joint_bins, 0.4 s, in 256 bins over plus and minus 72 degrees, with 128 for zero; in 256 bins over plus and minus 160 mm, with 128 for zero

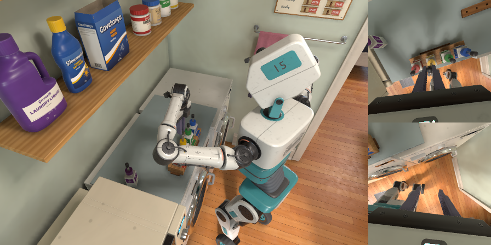R joints 126 67 -96 123 -63 104 -121, 329 -281 239, 0 0 -100, 0 -100 0, 60. L joints 120 56 -96 110 -68 102 -107, 397 256 238, 1 1 -100, 30 -95 -1, 17. Torso joints 361. Base. Camera -233 782 1121, 53 -46 -71, -67 -74 -1

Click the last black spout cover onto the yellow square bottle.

128 128 128 128 128 128 128 119 128 127 129 129 129 128 129 0 128 128 128 128
